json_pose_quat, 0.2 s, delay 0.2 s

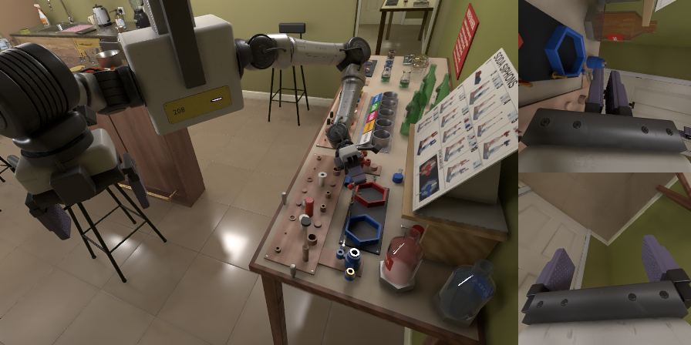R 567 -253 485, 0 0 -100, 0 100 0, 94. L 434 364 136, 91 -23 -34, 25 -33 91, 8. Base. Camera 910 -150 751, -71 28 -65, 44 89 -10
{"right": {"position": [0.567, -0.253, 0.485], "rotation": [0.000, 0.000, -1.000, 0.000], "gripper": 0.094}, "left": {"position": [0.434, 0.364, 0.136], "rotation": [0.405, 0.706, 0.414, 0.408], "gripper": 0.008}, "base": [0.000, 0.000, 0.000]}

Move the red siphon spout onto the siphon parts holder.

{"left": {"position": [0.381, 0.303, 0.107], "rotation": [0.253, 0.784, 0.233, 0.517], "gripper": 0.007}}
